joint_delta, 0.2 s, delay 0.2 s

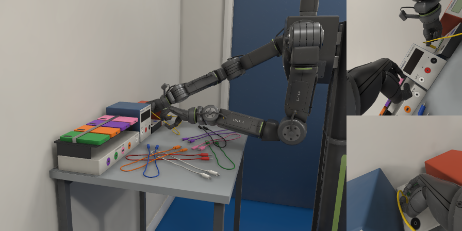R joints 61 7 -85 46 9 -24 143, 720 28 896, 40 75 -53, 84 -53 -12, 0, tips 15 31 90, 16 46 92, 5 38 54, -9 36 49, -18 34 44. L joints -3 0 -7 103 -31 -17 12, 571 171 907, 74 20 -64, -67 22 -71, 7, tips 15 -26 91, 15 -53 92, 5 -36 62, -9 -34 56, -18 -33 50. Torso joints 784. Base. Camera 174 1392 1255, 27 -93 -24, -96 -28 1

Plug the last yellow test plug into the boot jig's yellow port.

R487493517479487529513501t500503498i500497498m500499502r500499501l501500501 L500500500499500501500501t500501499i500500499m500500499r500500500l500500500 B500500500
